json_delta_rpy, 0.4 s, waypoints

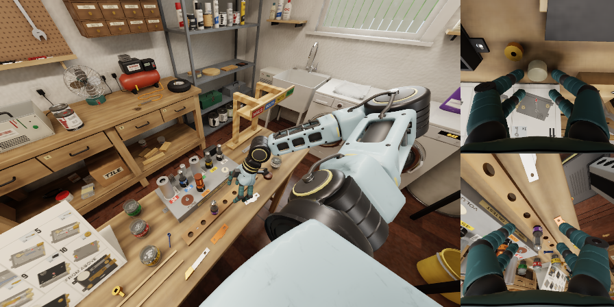R 319 -319 143, 17 28 -95, -86 51 0, 65, tips 18 -41 131, 19 41 131, -19 41 131, -19 -40 131. L 440 485 27, 37 -1 -93, 0 100 -1, 40, tips 19 29 131, 19 -28 131, -19 -28 131, -19 28 131. Base. Camera 109 -59 679, 49 -52 -70, -73 -69 0

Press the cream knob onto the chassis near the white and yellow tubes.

{"right": {"position": {"x": -0.1, "y": -0.2, "z": -0.1}, "thumb": {"thumb_x": 0.1, "thumb_y": -0.4, "thumb_z": -0.4}, "index": {"index_x": 0.0, "index_y": 0.6, "index_z": -0.1}, "middle": {"middle_x": 0.0, "middle_y": 0.5, "middle_z": 0.0}, "ring": {"ring_x": 0.0, "ring_y": -0.7, "ring_z": -0.1}}, "left": {"position": {"x": 0.0, "y": 0.3, "z": -1.1}, "rotation": {"roll": 0.8, "pitch": -0.1, "yaw": 0.7}, "grip": 0.32, "thumb": {"thumb_x": 0.0, "thumb_y": -4.4, "thumb_z": 0.1}, "index": {"index_x": 0.0, "index_y": 3.4, "index_z": 0.4}, "middle": {"middle_x": 0.0, "middle_y": 3.4, "middle_z": 0.4}, "ring": {"ring_x": 0.0, "ring_y": -3.4, "ring_z": 0.4}}, "base": {"forward": 0.2, "left": -0.1, "turn_left": 0.0}}
